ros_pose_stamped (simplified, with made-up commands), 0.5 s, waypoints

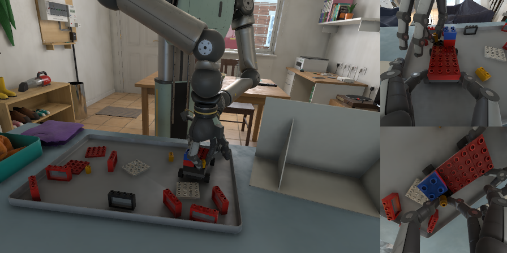R 550 -286 75, -3 8 -100, -20 98 8, 11, tips 0 -16 145, 23 84 142, 0 13 146, -23 84 142. L 450 -214 50, 60 -67 -43, -76 -64 -7, 58, tips 0 40 145, 23 -82 144, 0 -36 146, -23 -84 143. Base. Camera 984 -638 410, -76 52 -38, 54 84 6
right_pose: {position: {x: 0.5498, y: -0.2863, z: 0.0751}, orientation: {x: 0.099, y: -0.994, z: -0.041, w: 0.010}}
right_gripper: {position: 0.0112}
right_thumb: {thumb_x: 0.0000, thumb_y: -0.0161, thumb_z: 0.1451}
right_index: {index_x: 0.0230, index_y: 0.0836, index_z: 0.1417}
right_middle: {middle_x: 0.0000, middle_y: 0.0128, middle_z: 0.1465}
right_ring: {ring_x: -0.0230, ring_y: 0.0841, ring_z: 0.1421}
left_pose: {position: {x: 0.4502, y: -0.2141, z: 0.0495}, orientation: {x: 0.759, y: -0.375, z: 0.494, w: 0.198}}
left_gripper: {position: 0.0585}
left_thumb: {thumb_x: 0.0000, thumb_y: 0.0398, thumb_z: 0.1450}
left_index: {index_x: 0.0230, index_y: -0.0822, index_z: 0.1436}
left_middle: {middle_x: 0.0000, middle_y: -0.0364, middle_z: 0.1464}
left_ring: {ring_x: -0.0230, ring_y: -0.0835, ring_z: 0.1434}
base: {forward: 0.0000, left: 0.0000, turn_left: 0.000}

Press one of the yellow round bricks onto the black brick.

right_pose: {position: {x: 0.5500, y: -0.2864, z: 0.0673}, orientation: {x: 0.099, y: -0.994, z: -0.041, w: 0.010}}
right_gripper: {position: 0.0000}
right_thumb: {thumb_x: 0.0000, thumb_y: -0.0060, thumb_z: 0.1408}
right_index: {index_x: 0.0230, index_y: 0.0793, index_z: 0.1440}
right_middle: {middle_x: 0.0000, middle_y: -0.0023, middle_z: 0.1404}
right_ring: {ring_x: -0.0230, ring_y: 0.0793, ring_z: 0.1443}
left_pose: {position: {x: 0.4505, y: -0.2141, z: 0.0478}, orientation: {x: 0.757, y: -0.381, z: 0.493, w: 0.198}}
left_gripper: {position: 0.0435}
left_thumb: {thumb_x: 0.0000, thumb_y: 0.0280, thumb_z: 0.1437}
left_index: {index_x: 0.0230, index_y: -0.0821, index_z: 0.1437}
left_middle: {middle_x: 0.0000, middle_y: -0.0197, middle_z: 0.1434}
left_ring: {ring_x: -0.0230, ring_y: -0.0881, ring_z: 0.1393}
base: {forward: -0.0002, left: 0.0001, turn_left: 0.000}
